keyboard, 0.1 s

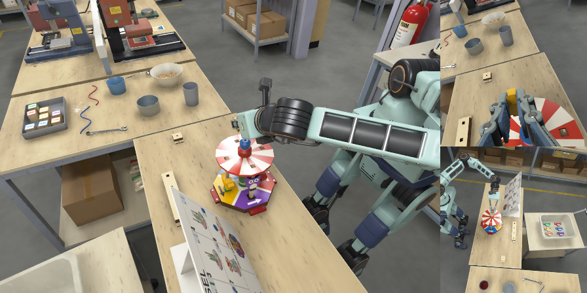R 37 476 605, -29 60 75, 93 0 36, 11. Base. Camera 743, -2 68 73, 100 3 0

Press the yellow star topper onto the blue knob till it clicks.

> d4 f3 s5 x11
